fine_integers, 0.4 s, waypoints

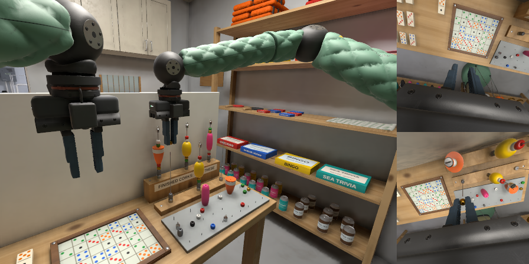R 703 176 233, 0 0 -100, 5 -100 0, 12. L 568 410 257, 0 0 -100, 5 -100 0, 24. Camera 215 438 401, 77 -58 -25, -60 -80 3
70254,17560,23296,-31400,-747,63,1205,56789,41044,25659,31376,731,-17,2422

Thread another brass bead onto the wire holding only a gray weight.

70228,17591,22769,-31390,-773,25,46,56764,41025,25636,31443,736,-57,2422
